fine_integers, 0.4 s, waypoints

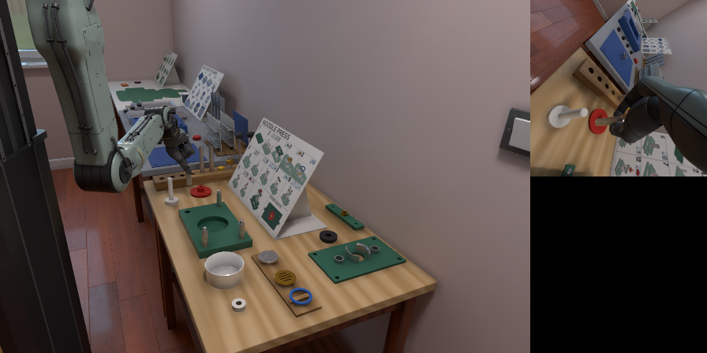R 190 514 881, 41 8 -91, -18 98 0, 5, tips 19 38 148, 22 70 150, 8 54 76, -14 51 67. Base. Camera 391 -726 1397, 6 91 -40, 100 -5 3
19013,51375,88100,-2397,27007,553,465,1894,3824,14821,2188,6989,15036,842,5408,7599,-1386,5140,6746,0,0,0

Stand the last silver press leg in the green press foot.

19769,41354,87904,-797,27004,14,0,2090,4912,14524,2332,5912,14688,841,5394,7593,-1428,5214,6730,0,-1,0
